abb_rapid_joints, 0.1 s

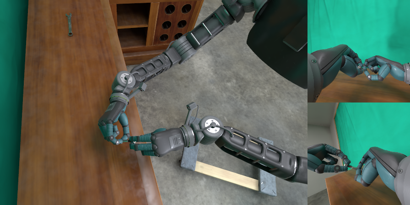R joints 38 13 -14 67 -85 39 153, 736 -95 1056, 26 87 -41, 82 3 58, 0, tips 18 35 106, 20 50 107, 6 45 63, -10 43 56. L joints 69 22 -83 87 -17 -42 122, 700 -74 1085, 59 -59 -56, -75 -14 -64, 5, tips 15 -36 124, 24 -54 125, 6 -57 125, -10 -43 56. Torso joints 380. Base. Camera 827 66 1629, -40 -33 -85, -78 62 13
T_ROB_R: MoveAbsJ [37.9,12.8,-14.0,67.1,-84.9,39.1,153.0], vmax, fine, tool0;
T_ROB_R: g_MoveTo 0.0;
T_ROB_R: Set_thumb [17.7,34.9,105.9];
T_ROB_R: Set_index [19.6,50.1,106.7];
T_ROB_R: Set_middle [6.5,44.6,62.6];
T_ROB_R: Set_ring [-10.0,43.1,56.1];
T_ROB_L: MoveAbsJ [69.0,21.8,-83.4,86.8,-17.2,-41.5,122.1], vmax, fine, tool0;
T_ROB_L: g_MoveTo 4.8;
T_ROB_L: Set_thumb [15.0,-35.6,123.9];
T_ROB_L: Set_index [23.6,-54.1,124.9];
T_ROB_L: Set_middle [6.4,-56.8,125.1];
T_ROB_L: Set_ring [-10.2,-43.3,56.0];
Set_torso [379.6];
Set_base [0.0,0.0,0.0];

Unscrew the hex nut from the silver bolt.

T_ROB_R: MoveAbsJ [38.0,12.8,-13.9,67.0,-84.9,39.2,152.9], vmax, fine, tool0;
T_ROB_R: Set_thumb [21.1,53.0,96.8];
T_ROB_R: Set_index [24.6,30.1,87.6];
T_ROB_R: Set_middle [6.4,44.1,62.8];
T_ROB_L: MoveAbsJ [66.4,15.7,-76.3,86.7,-2.2,-60.8,127.8], vmax, fine, tool0;
T_ROB_L: g_MoveTo 0.0;
T_ROB_L: Set_thumb [16.0,-43.6,121.9];
T_ROB_L: Set_index [22.6,-50.1,123.9];
T_ROB_L: Set_middle [6.4,-52.8,124.1];
T_ROB_L: Set_ring [-10.2,-43.4,56.0];
Set_base [-0.1,0.0,0.0];
